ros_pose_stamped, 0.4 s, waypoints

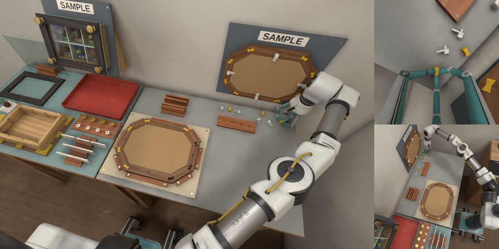R 780 -564 866, 20 0 -98, 97 14 19, 6, tips 0 -9 199, 8 5 199, -8 5 199. Base. Camera 186 -238 1583, 53 13 -84, 25 -97 1
pose: {position: {x: 0.7805, y: -0.5640, z: 0.8656}, orientation: {x: 0.653, y: 0.751, z: 0.065, w: 0.074}}
gripper: {position: 0.0060}
thumb: {thumb_x: 0.0000, thumb_y: -0.0087, thumb_z: 0.1988}
index: {index_x: 0.0084, index_y: 0.0051, index_z: 0.1991}
middle: {middle_x: -0.0083, middle_y: 0.0048, middle_z: 0.1992}
base: {forward: 0.0000, left: 0.0000, turn_left: 0.000}

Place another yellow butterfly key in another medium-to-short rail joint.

pose: {position: {x: 0.7442, y: -0.5402, z: 0.9001}, orientation: {x: 0.561, y: 0.823, z: 0.047, w: 0.073}}
gripper: {position: 0.0000}
thumb: {thumb_x: 0.0000, thumb_y: -0.0015, thumb_z: 0.1962}
index: {index_x: -0.0014, index_y: -0.0007, index_z: 0.1954}
middle: {middle_x: 0.0007, middle_y: -0.0009, middle_z: 0.1954}
base: {forward: 0.0000, left: 0.0001, turn_left: 0.000}
